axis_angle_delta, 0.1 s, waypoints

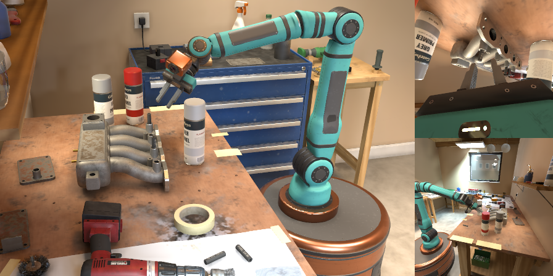R 694 143 1018, 60 47 -64, -79 48 -39, 31. Base. Camera 819 1645 1614, -16 -88 -44, -99 17 2

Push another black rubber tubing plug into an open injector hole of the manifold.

position: -1.6 -1.1 -0.8; rotation: -0.79 -0.11 0.60 10.7
